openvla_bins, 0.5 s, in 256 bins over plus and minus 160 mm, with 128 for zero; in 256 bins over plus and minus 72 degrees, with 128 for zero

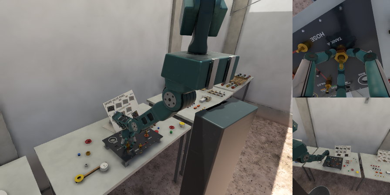R -139 357 1167, -5 91 42, -98 -12 15, 31, tips 0 -23 153, 21 12 152, -20 12 152. Base. Camera 899, 4 -91 -42

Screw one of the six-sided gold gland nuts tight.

128 129 128 133 32 83 67 128 124 128 131 129 128 126 129 128 128 128 128
